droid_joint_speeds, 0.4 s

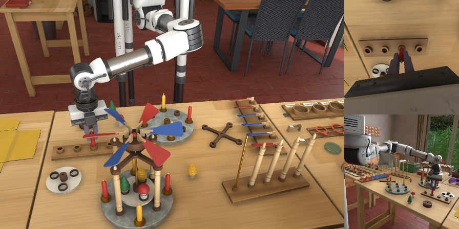R joints -30 98 101 97 83 78 92, 747 -156 70, 0 0 -100, -39 92 0, 13. Torso joints 654. Base. Camera 1466 88 703, -80 2 -59, -1 100 5

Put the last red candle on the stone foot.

[-0.02, 0.05, -0.05, 0.01, -0.05, 0.04, 0.00, 0.92, 0.000, 0.000, 0.000, 0.000]
